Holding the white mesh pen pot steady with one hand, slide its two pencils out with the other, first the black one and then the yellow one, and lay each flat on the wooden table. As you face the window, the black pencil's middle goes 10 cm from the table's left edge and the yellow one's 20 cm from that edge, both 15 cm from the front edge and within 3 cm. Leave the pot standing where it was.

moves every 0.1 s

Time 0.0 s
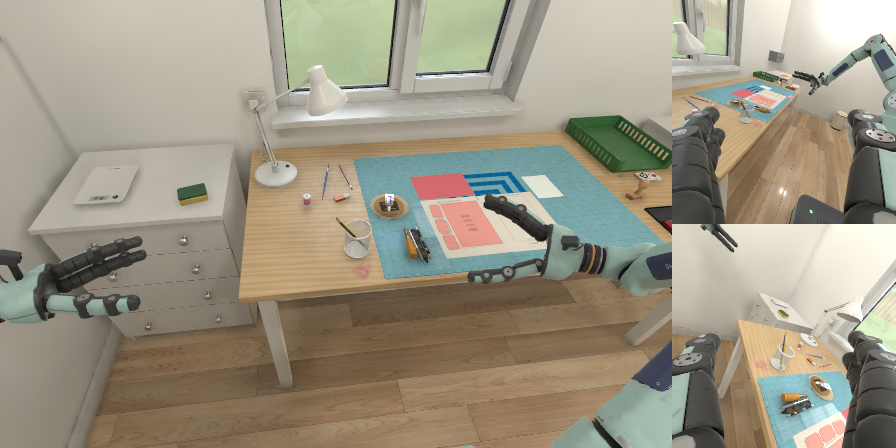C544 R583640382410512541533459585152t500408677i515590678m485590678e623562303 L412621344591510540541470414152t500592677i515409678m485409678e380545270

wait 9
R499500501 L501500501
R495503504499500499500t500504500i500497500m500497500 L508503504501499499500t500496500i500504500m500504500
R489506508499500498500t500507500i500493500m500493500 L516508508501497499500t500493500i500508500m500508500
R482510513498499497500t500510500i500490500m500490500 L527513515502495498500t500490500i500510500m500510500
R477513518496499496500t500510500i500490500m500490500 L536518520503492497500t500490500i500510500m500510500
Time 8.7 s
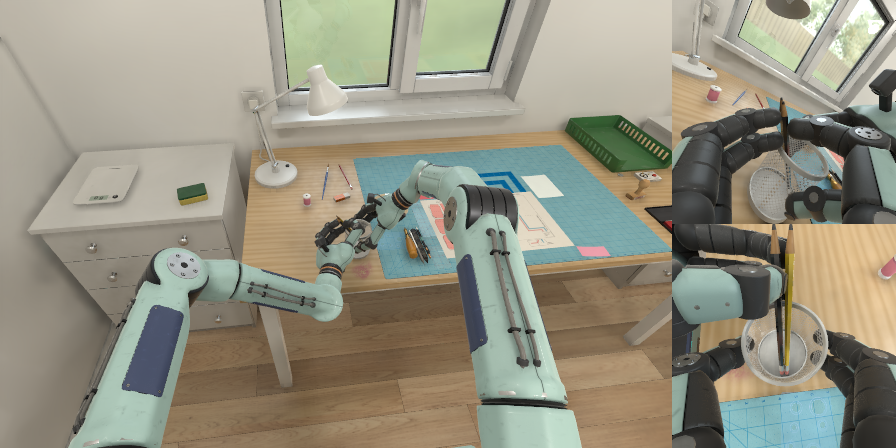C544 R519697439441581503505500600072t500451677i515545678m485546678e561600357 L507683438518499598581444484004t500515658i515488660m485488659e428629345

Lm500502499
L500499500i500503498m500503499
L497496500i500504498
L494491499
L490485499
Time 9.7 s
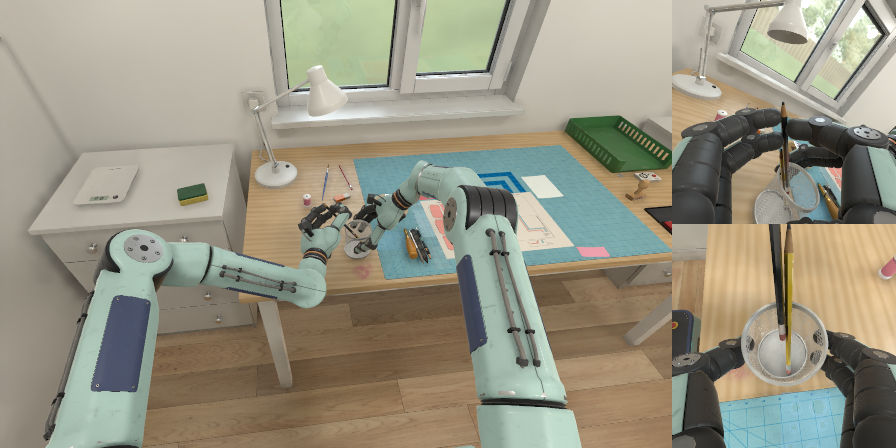C544 R519697439441581503505500600072t500451677i515545678m485546678e561601357 L496665437518499598581444484003t500514658i515488660m485489659e417615343

L483462499e482470492
L483462499e483471491
L485465499e483473490
L488470499e487477491
L492477499e492482493
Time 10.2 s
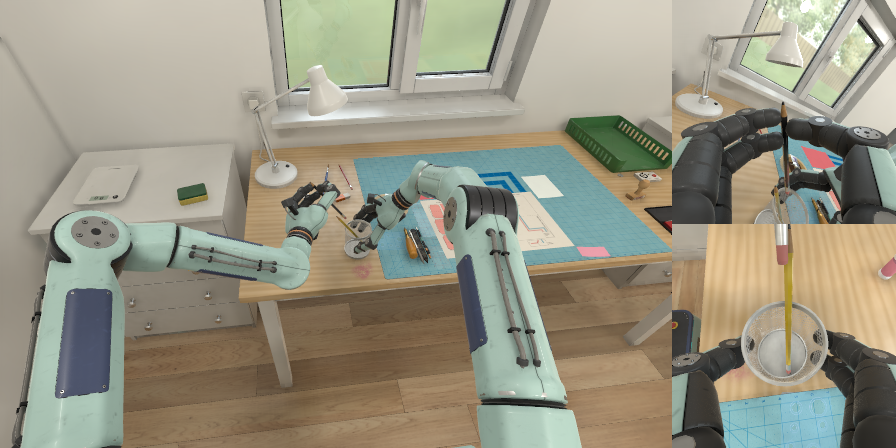C544 R519697439441581503505500600072t500451677i515545678m485546678e561601357 L489647437519499598581444484003t500514658i515488660m485489659e408600339

L494484499e495488495
L497492500e498495498
L499497500e498498499
hold
hold
L496501502500500497500
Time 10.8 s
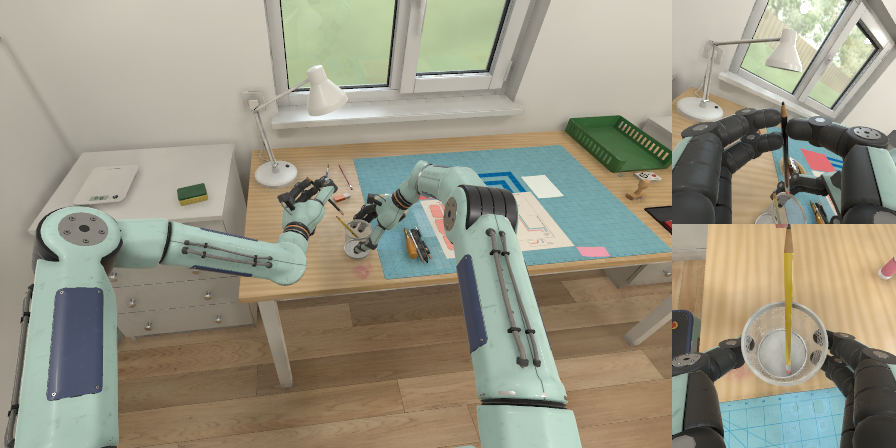C544 R519697439441581503505500600072t500451677i515545678m485546678e561601357 L487644437518499598581444484003t500514658i515488660m485489659e406597337

L490502505499502493500
L483504507498504488500
L479505507497505485500
L479507506496506483500e468522488
L481508506495507483500e467524486
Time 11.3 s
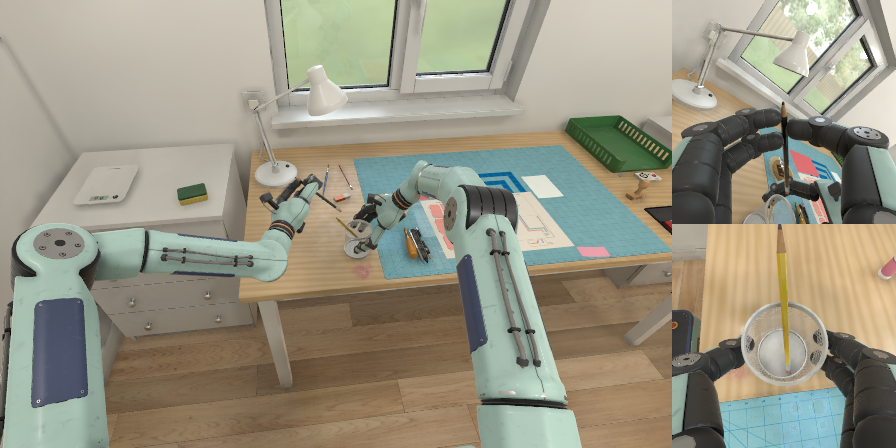C544 R519697439441581503505500600072t500451677i515545678m485546678e561601357 L480646440524499597566427483003t500514658i515488660m485489660e395604334

L481509505495508483500
L482508504495508483500
L483509502494508484500
L484509502494509484500
Re501500500 L485510502493510484500e475534482
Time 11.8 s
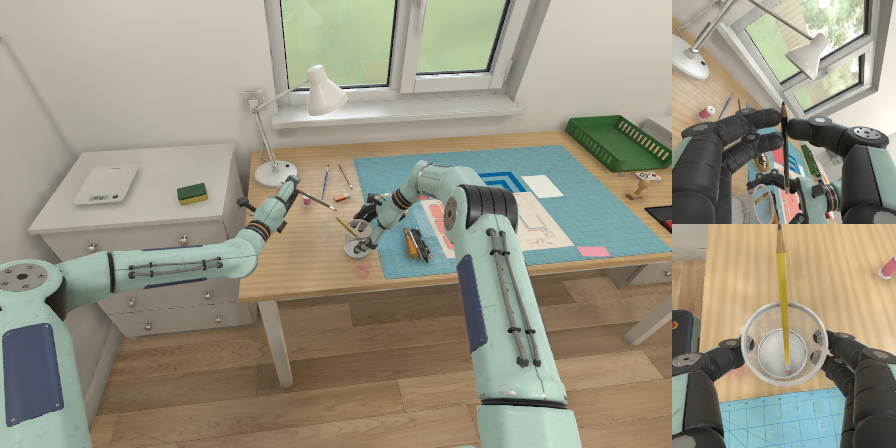C544 R519697439441581503505500600072t500451677i515545678m485546678e561600357 L472650442536500593541410484003t500514658i515488660m485489660e381616326

Re498500500 L485510501493510485500t500497499m500504498e478538480
L485510500492510485500e480539480
L486511500492510486500e484545479
L486511500492510488500e489548480
L487511500491510489500e494549481
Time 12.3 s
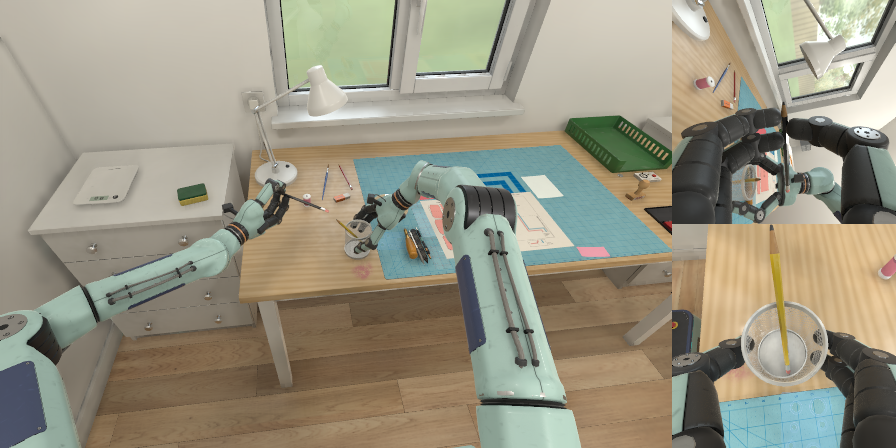C544 R519698438441581503505500600072t500451677i515545678m485546678e560601357 L465656442552501586514401493003t500514658i515489660m485489659e372637316

L488511499491510490500
L488511499491509491500
L487512499490509492500
L487514498488510493500
L486516497486510494500
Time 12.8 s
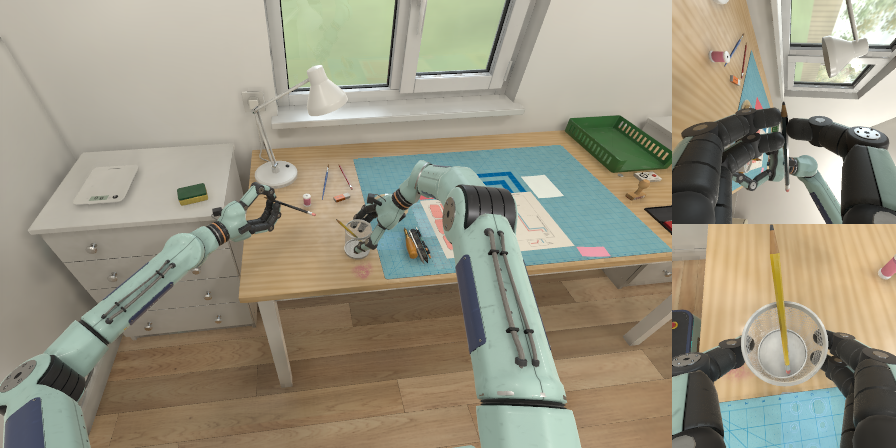C544 R519697439441581503505500600072t500451677i515545678m485546678e560601357 L458663442566506575497401510003t500514658i515489660m485489659e374659309

L486517497484510496500
L488517496483509498500
L488516496482507501500
L488516495482504504500
L490516495482502506500e495466510
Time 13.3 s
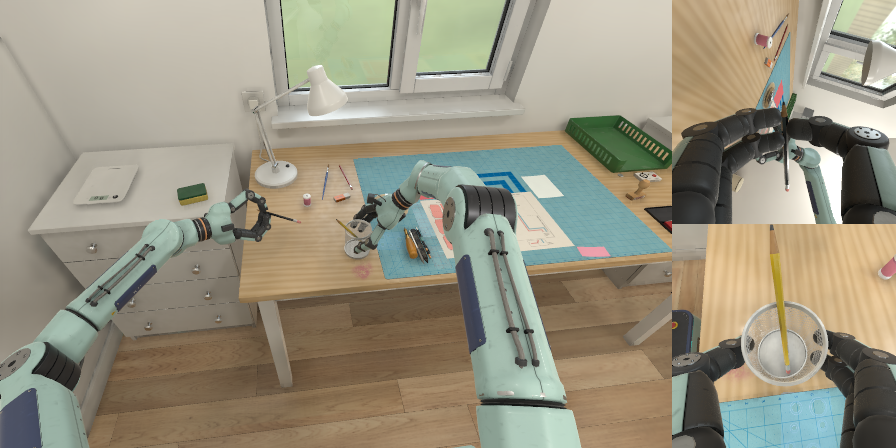C544 R519697438441581503505500600072t500451677i515545678m485546678e560600357 L451673439576526559497410543003t500514658i515489660m485489659e373651312

L491516496481500507500e499470510
L492515496481499508500e501467512
L492513496482497509500
L494513496483496510500
L495512496484494510500
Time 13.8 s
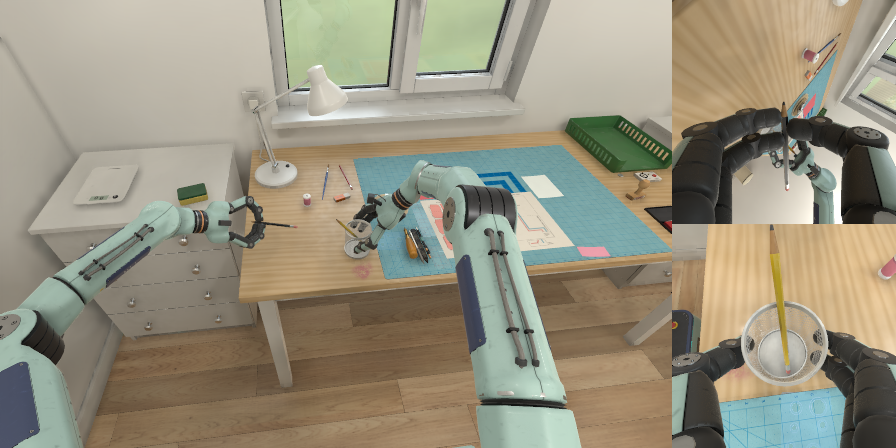C544 R519697439441581503505500600072t500451677i515545678m485546678e560601357 L446682436569554549506429570003t500514658i515489660m485489659e373633318

L495512496484493510500
L495512496484493510500
L496512496485492509500
L497511496485491509500
L497511496485491510500t500495498i500503499
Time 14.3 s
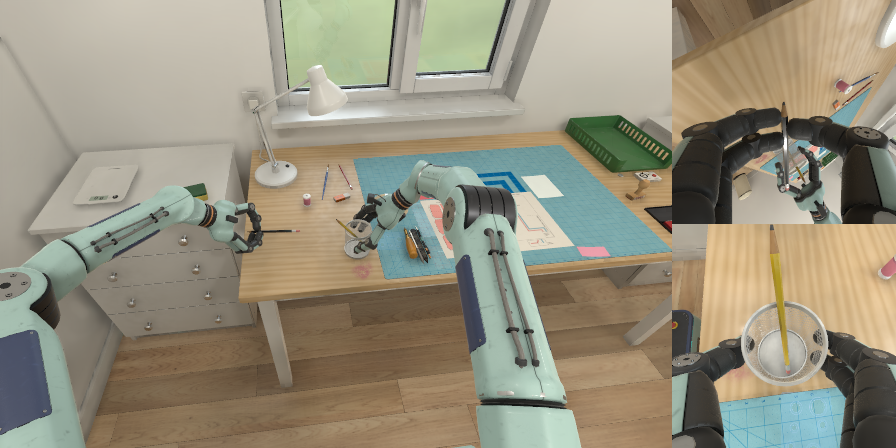C544 R519697439441581503505500600072t500451677i515545678m485546678e560601357 L443689434552576539504452588003t500514658i515489660m485489659e380615325

L497511497486490510500
L497512497486490510500
L497511496486489509500
L498511497487488509500
L499512497487488509500
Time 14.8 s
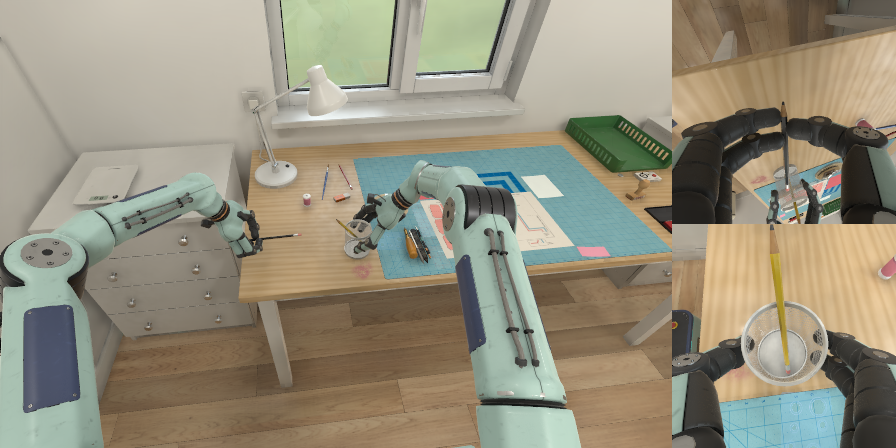C544 R519697439441581503505500600072t500451677i515545678m485546678e560601357 L441695432534590527494473596002t500514658i515488660m485489659e394606333

L499513497487488509500
L499513497488488508500e529506515
L499514497488487508500e527513512
L499514497489487508500e527516512
L500513497491489507500e525515511
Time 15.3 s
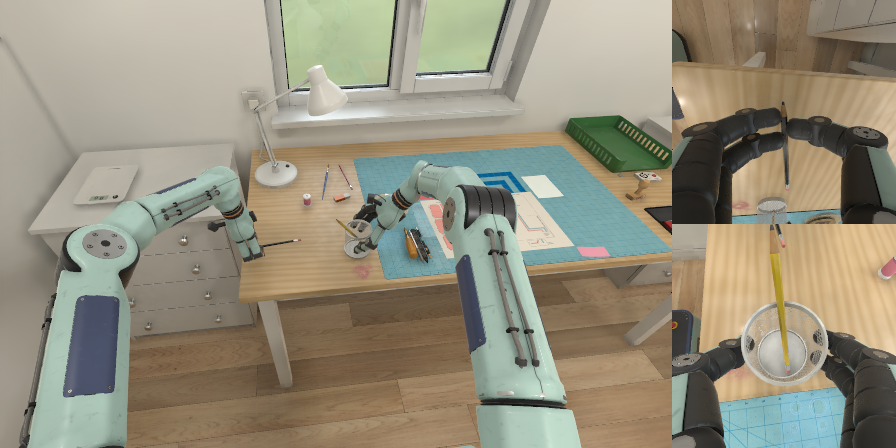C544 R519697439441581503505500600072t500451677i515545678m485546678e560600357 L440703430514598510472494596002t500514658i515488660m485489659e408609340

L499513497493491505500e519517509
L499516497495494503500e512517504
L498519497497497502500
L499517498
L500512499500500501500
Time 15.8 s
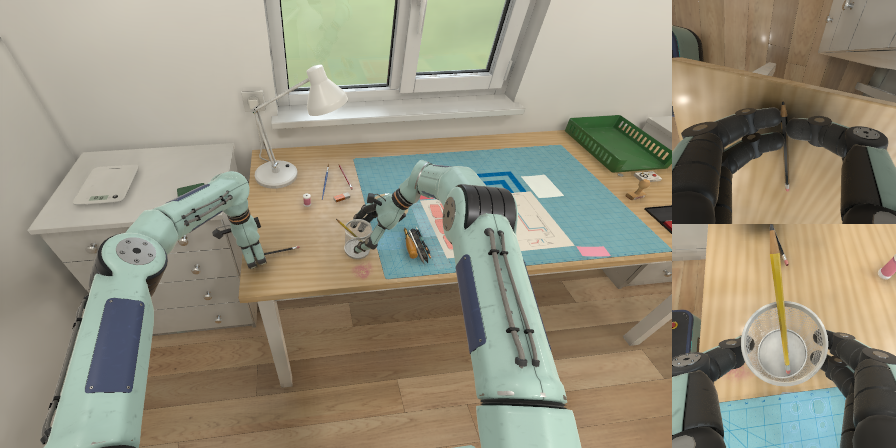C544 R519697439441581503505500600072t500451677i515545678m485546678e560600357 L439710429509600503463500593002t500514658i515488660m485489659e415617343

L500506499
hold
hold
Lt500497498i500503499m500502500
Lt500499500i500501500m500501500
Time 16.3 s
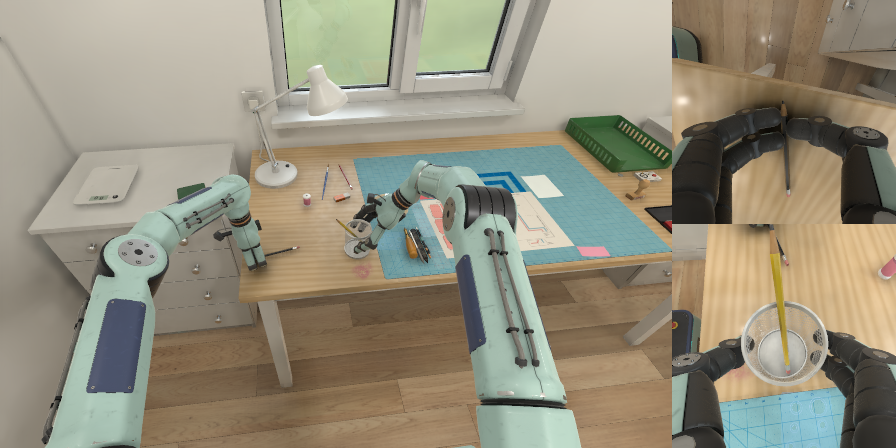C544 R519697439441581503505500600072t500451677i515545678m485546678e560600357 L439712428508600503463500593002t500514659i515488660m485489659e415618343

Lt500501500i500499500m500499500
L500501500
Lt500501500i500498500m500499500
Lm500498500
Lt500504500i500495501m500496500
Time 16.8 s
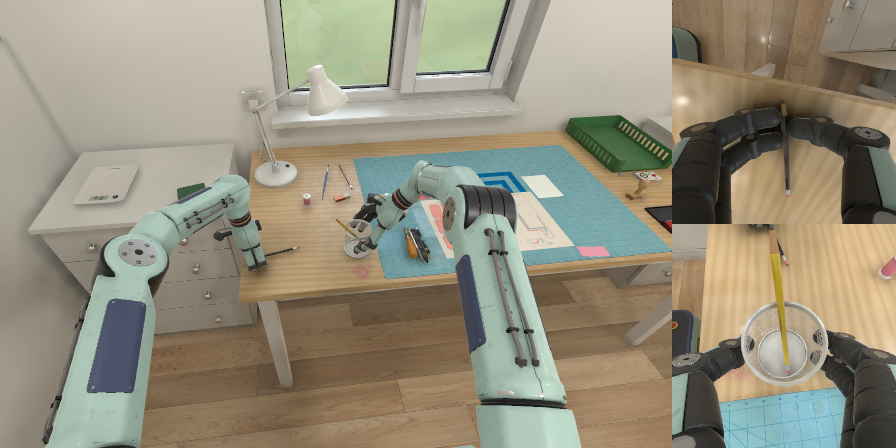C544 R519697439441581503505500600072t500451677i515545678m485546678e560600357 L439713428508600503463500593005t500515659i515487660m485488659e415618343

Li500495501
Lt500504500i500494501
Lt500503499
L500499500i500495501m500499500
L502493500t500503500i500492501m500495500
